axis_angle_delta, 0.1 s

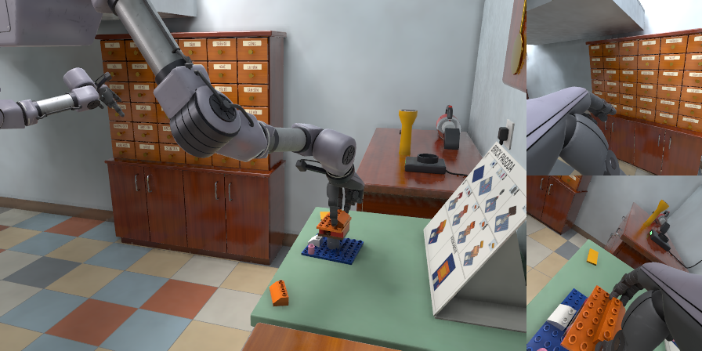R 442 -497 95, 2 1 -100, 99 17 2, 57, tips 14 11 124, 24 83 125, 5 84 124, -12 43 56, -28 40 51. L 513 434 293, 66 -10 -75, -46 -83 -30, 96, tips 15 12 123, 26 -105 124, 5 -106 125, -16 -106 122, -40 -102 103. Base. Camera -475 -919 496, 78 55 -29, 58 -82 -1

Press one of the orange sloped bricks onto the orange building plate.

right position: -1.0 0.4 -1.9; rotation: 0.97 0.23 0.00 5.2; gripper: 4.2; thumb: 0.4 4.2 -1.1; index: -0.2 -2.1 -0.3; middle: 0.0 -1.9 -0.4; ring: 0.0 0.0 0.0; little: 0.0 0.0 0.0
left position: -0.2 0.2 0.1; rotation: 0.82 0.58 -0.02 0.2
base: 0.0 0.0 0.0
